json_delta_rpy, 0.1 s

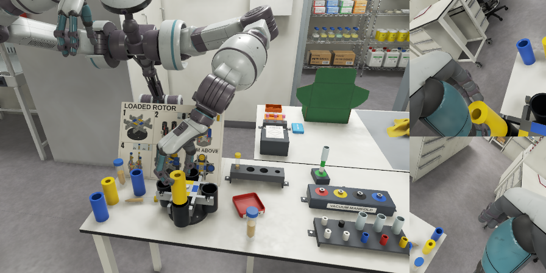R 601 23 518, 0 0 -100, 100 0 0, 119, tips 21 -14 152, 30 130 154, 6 130 155. L 830 364 211, 1 -1 -100, -64 77 -2, 35, tips 21 -30 153, 30 -86 155, 6 -86 154. Base. Camera 1454 551 698, -86 -14 -50, -15 99 -3

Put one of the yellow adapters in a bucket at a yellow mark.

{"left": {"position": {"x": 0.2, "y": 0.0, "z": -5.9}, "grip": 0.18}}
